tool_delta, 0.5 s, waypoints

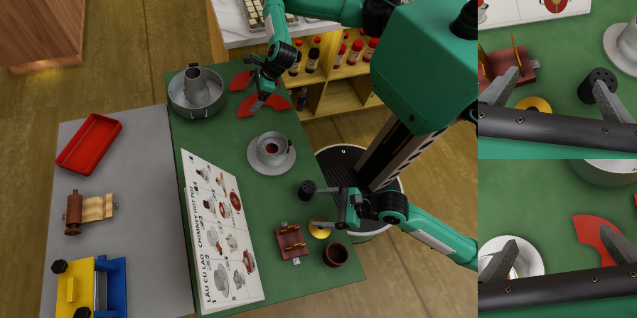R 30 802 717, -46 89 -3, -8 -1 100, 110. L 237 859 305, -78 59 21, 26 0 97, 100. Base. Camera 970, -2 87 49, 100 2 0

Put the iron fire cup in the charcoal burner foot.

R605620572479546527501 L422400421531498478500 B500500500
